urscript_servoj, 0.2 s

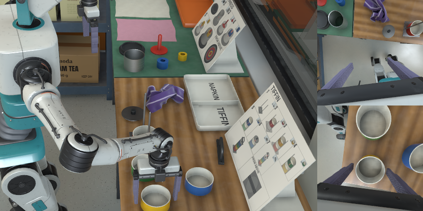R joints 88 83 -108 105 84 -70 -56, 376 -455 36, 0 0 -100, 98 -19 0, 122. L joints 108 54 -81 128 113 -102 77, 320 200 280, 0 0 -100, 0 -100 0, 128. Torso joints 383. Base. Camera -53 -1406 1222, 32 73 -61, 93 -35 7
servoj([1.5300, 1.4419, -1.8913, 1.8247, 1.4670, -1.2220, -0.9783]) # right
rq_move(12) # right
servoj([1.8841, 0.9459, -1.4133, 2.2360, 1.9761, -1.7725, 1.3464]) # left
rq_move(0) # left
set_torso([0.383])
set_base([0.000, 0.000, 0.0000])

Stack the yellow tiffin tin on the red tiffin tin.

servoj([1.5279, 1.4408, -1.8922, 1.8234, 1.4665, -1.2194, -0.9784]) # right
rq_move(85) # right
